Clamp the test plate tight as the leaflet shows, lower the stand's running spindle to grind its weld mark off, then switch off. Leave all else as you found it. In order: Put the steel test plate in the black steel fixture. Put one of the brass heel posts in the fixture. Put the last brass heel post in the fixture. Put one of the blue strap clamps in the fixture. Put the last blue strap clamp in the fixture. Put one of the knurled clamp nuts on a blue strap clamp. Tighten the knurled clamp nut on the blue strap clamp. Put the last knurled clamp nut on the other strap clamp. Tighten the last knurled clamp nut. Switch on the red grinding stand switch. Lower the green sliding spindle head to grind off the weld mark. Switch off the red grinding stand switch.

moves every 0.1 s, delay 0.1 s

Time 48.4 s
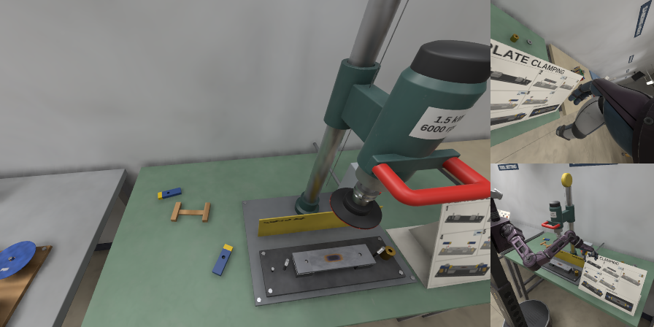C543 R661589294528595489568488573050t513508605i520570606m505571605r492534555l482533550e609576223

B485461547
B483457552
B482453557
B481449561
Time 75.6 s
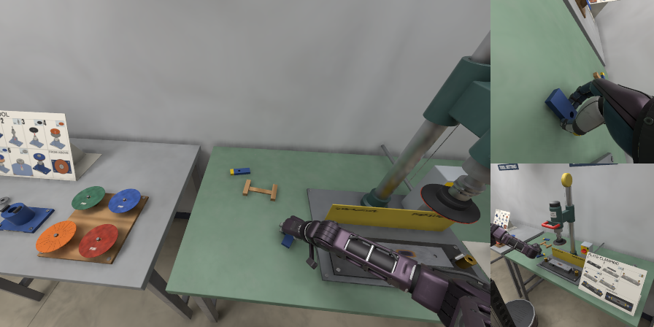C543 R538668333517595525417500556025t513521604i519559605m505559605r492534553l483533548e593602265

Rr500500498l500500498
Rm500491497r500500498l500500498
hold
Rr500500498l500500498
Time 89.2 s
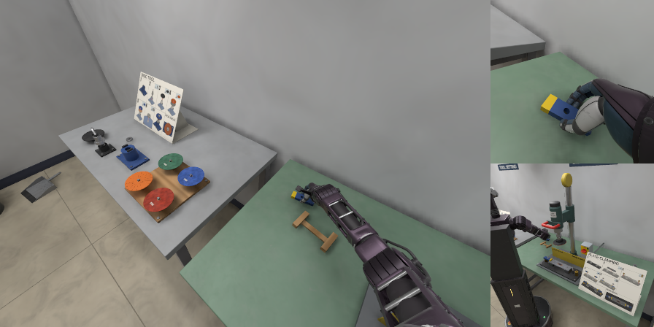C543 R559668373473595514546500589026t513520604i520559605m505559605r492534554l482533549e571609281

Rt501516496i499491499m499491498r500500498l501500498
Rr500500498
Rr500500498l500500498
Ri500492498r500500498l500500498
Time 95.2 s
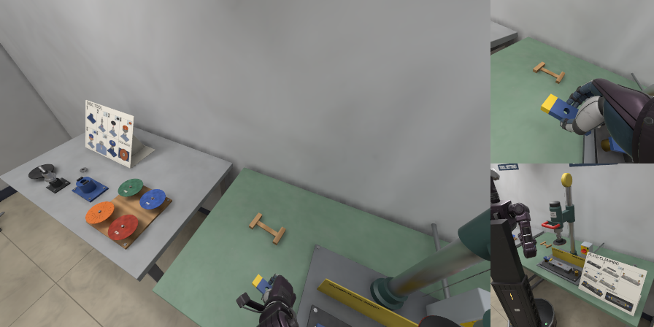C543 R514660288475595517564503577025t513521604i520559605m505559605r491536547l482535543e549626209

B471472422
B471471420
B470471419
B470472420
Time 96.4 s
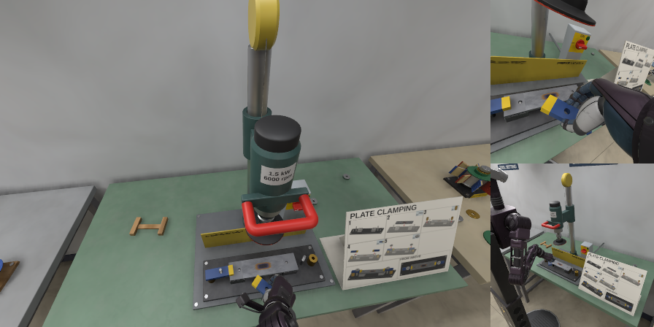C543 R513660288474595518564503577025t511521604i520558605m505559605r491536547l482535543e548626209

B496495487
hold
hold
hold
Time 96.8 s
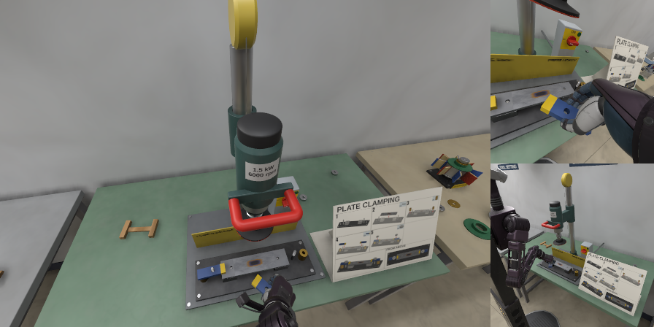C543 R514660288475595517564503577025t512521604i520558605m505559605r491536547l482535543e549626208

hold
hold
R506500506500499500500
R513502514501497500500e508501506
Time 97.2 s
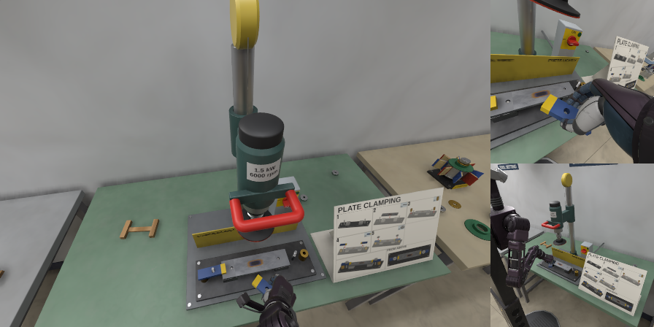C543 R514660288474595517564503577025t512521604i520558605m505559605r491536547l482535543e550626208

R522502523502489499500e516499506
R529502529504480498500e534495513
R531499531505475498500
R529498530504474499500
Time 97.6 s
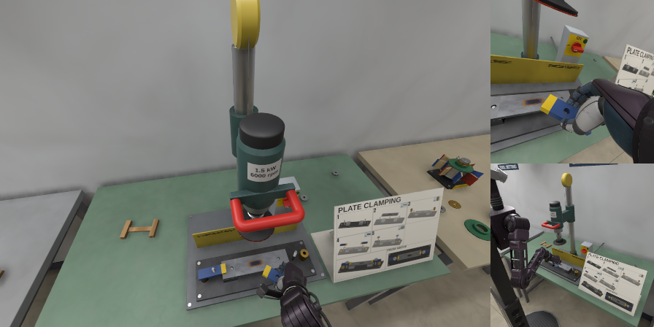C543 R524662298473595516547499588025t512521604i520558605m505559605r491536547l482535543e558626211

R527498531502474500500
R524500532501474500500
R524503533499474499500
R524507533498475498500
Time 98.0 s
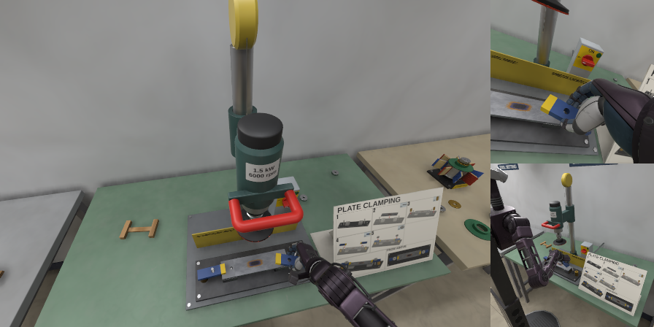C543 R535662311469595507511496599025t512521604i520558605m505559605r491536547l482535543e583617227

R521511529498480498500
R517515522498485498500
R510516512498491499500
R505513505
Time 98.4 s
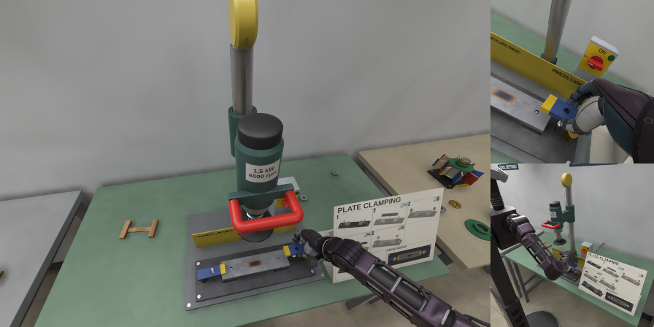C543 R543668321471596496484499599025t512521604i520558605m505559605r491536547l482535543e595606245

R501508501
R500503499
hold
hold
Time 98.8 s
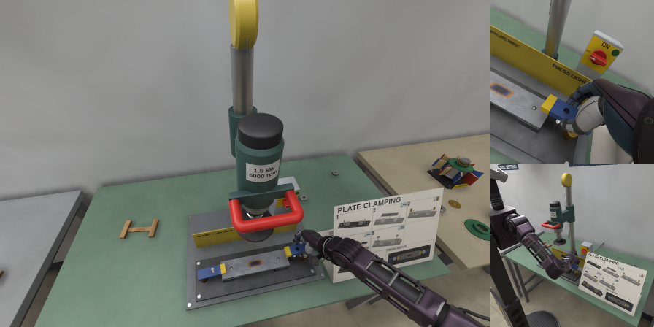C543 R544671322471596495483500599025t512521604i520558605m505559605r491536547l482535543e595606248

R499499500
hold
hold
R498500500
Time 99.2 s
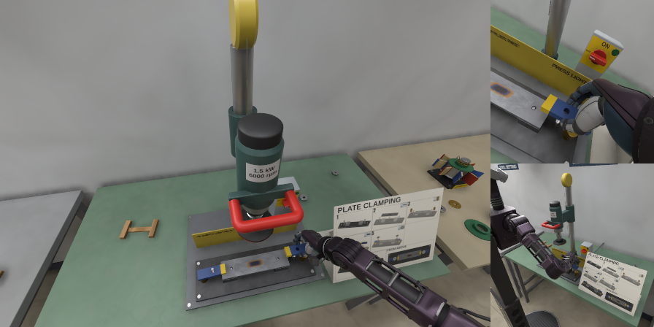C543 R544671322471596495483500599025t512521604i520558605m505559605r491536547l482535543e595606248

R498502500
R498504501
R498503501
R498502500
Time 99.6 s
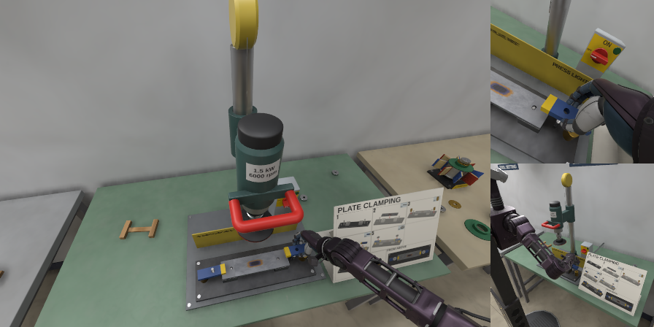C543 R544673322471596495483500599025t512521604i520558605m505559605r491536547l482535543e594607248

R499503499500499499500
R499504499
R499504500
R499505500
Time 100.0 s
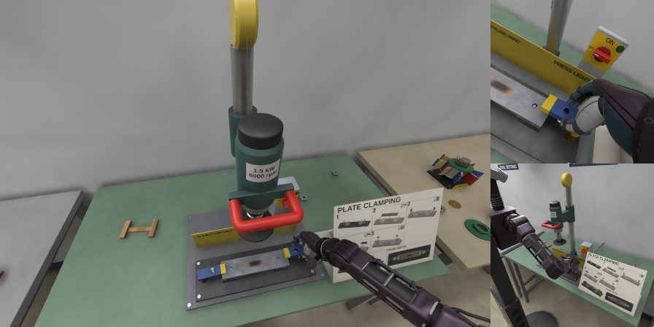C543 R543674322472596495482500598025t512521604i520558605m505559605r491536547l482535543e593607249

R499505500
R499505499
R499504499
R499505499
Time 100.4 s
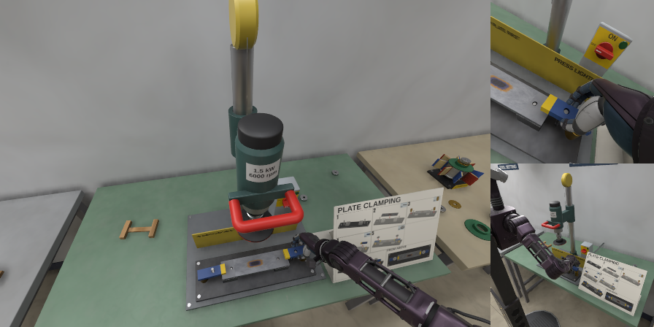C543 R544677322472596495482500598025t512521604i520558605m505559605r491536547l482535543e592608249

R499505500
R499505500
R499504500
R499505500
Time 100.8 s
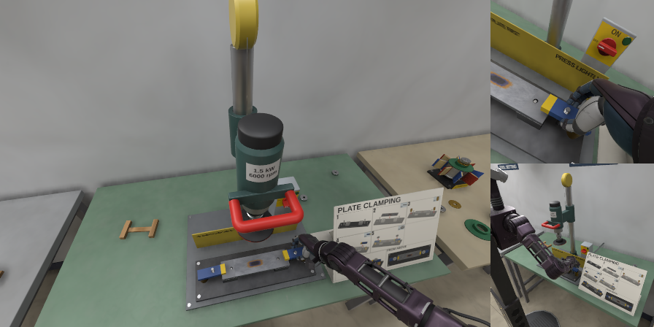C543 R543680322472596495482500598025t512521604i520558605m505559605r491536547l482535543e591609249

R499505499
R499504499
R499502500t503516496i499491498
R500501500
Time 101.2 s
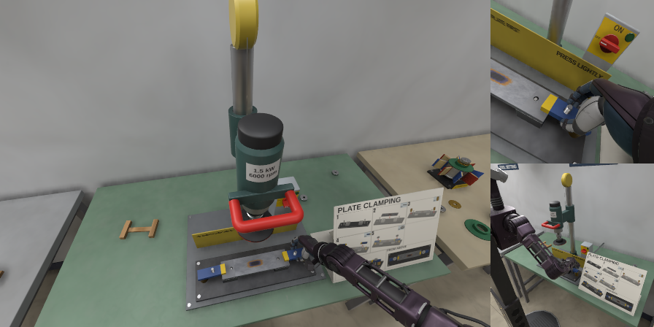C543 R543682322471596495482500598025t513521604i520558605m505558605r491536547l482535543e591610250

hold
hold
R499499500
hold
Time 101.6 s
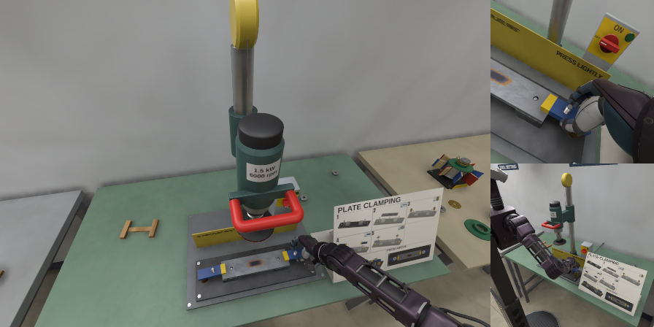C543 R544682322472596495482500598025t513521604i520558605m506558605r491536547l482535543e591610250

hold
hold
R499499500
hold
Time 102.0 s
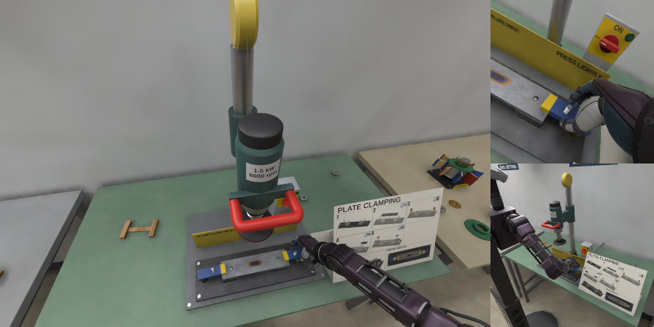C543 R544682322472596495482500598025t513520604i520558605m506558605r491536547l482535543e591610250

hold
hold
hold
R499500500t501508498i500496499m500497499
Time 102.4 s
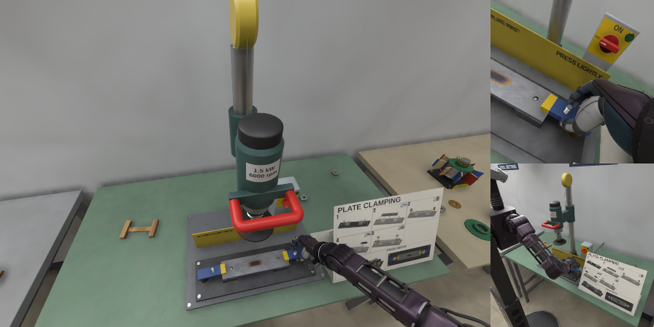C543 R544682322472596495482500598025t513520604i520558605m506558605r491536547l482535543e591610250

Rt499500500i500499500m500499500
Rt500498500i500502500m500502500
Rt500496500i500504500m500504500
Ri500504500m500504500
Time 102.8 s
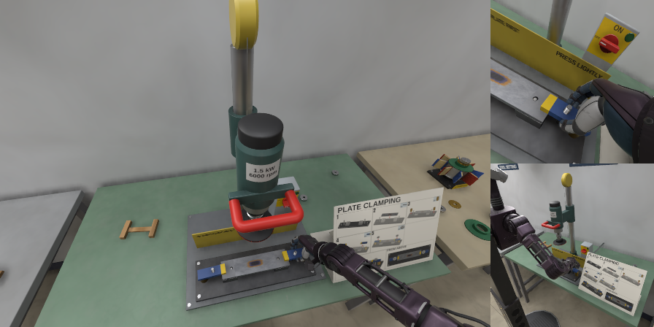C543 R544682322472596495482500598029t513518605i520560605m506560605r491536547l482535543e591610250

hold
Rr500500501l501498502
Rr500498505l500499504
R499494499t500495500i500505500m500505500r500499504
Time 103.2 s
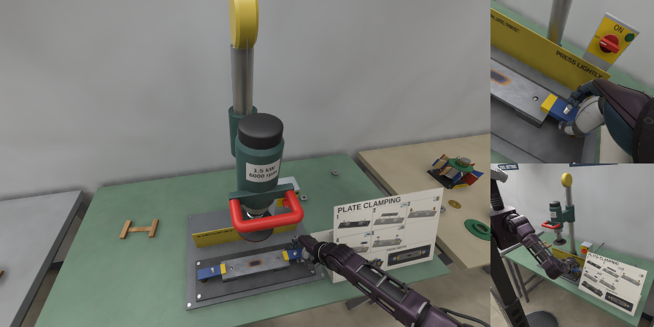C543 R544682322472596495482500598034t513516604i520563605m506563605r491536548l482534543e591610250

R499485499501500500500r500498504l500500502
R500470501505501501500r500498503l500500503
R502455503510503501500r500499503
R505445506514505501500t500493500i500506500m500506500
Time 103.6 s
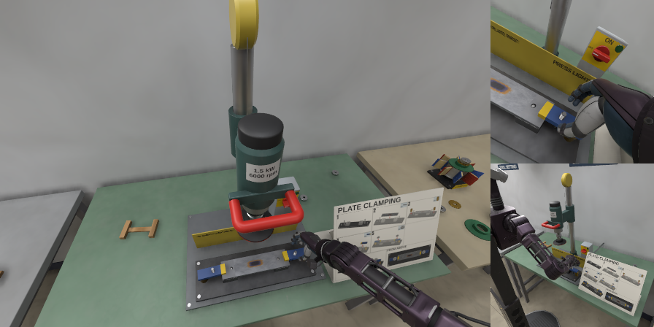C543 R544673323471596500484495599044t513511605i520567605m506568605r491533553l481533548e593608248

R509443510516506500500i500506500l501500501
R511444515514507498500r500500501l501500501
R512445519510507495500t500498500
R513446520507508494500
